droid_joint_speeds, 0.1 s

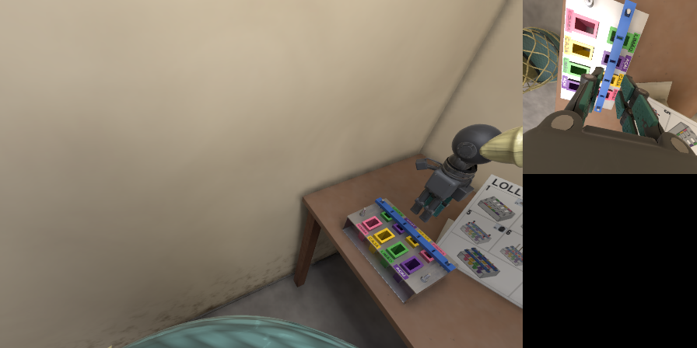R joints 127 41 37 111 109 57 4, 696 -244 212, 0 1 -100, 74 -67 0, 32. Torso joints 728. Base. Camera 126 29 779, 66 26 -71, 37 -93 0

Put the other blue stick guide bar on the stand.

[0.01, 0.01, 0.00, 0.01, 0.00, 0.00, 0.00, 0.72, 0.000, 0.000, 0.000, -0.08]
